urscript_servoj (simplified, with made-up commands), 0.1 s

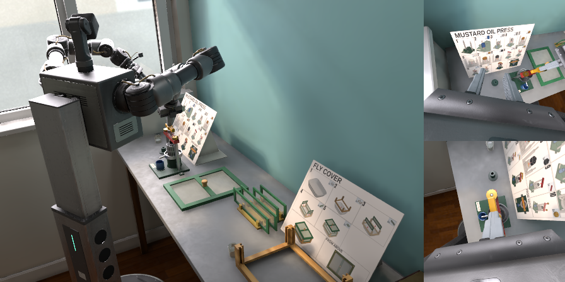R joints 100 10 -112 110 -48 -12 -55, 488 18 245, 19 36 -91, 88 -48 0, 0. L joints 114 52 -117 102 -36 14 -87, 617 251 387, 38 -55 -74, -82 -57 0, 40. Torso joints 855. Base. Camera -925 -1329 1002, 72 56 -41, 58 -81 -7
right: servoj([1.7502, 0.1804, -1.9628, 1.9202, -0.8332, -0.2032, -0.9541])
right: rq_move(255)
left: servoj([1.9854, 0.9027, -2.0379, 1.7768, -0.6274, 0.2502, -1.5116])
left: rq_move(163)
set_torso([0.855])
set_base([0.000, 0.000, 0.0000])

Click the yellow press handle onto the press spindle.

right: servoj([1.7433, 0.1789, -1.9658, 1.9149, -0.8300, -0.2071, -0.9599])
left: servoj([1.9845, 0.9023, -2.0381, 1.7750, -0.6269, 0.2511, -1.5126])
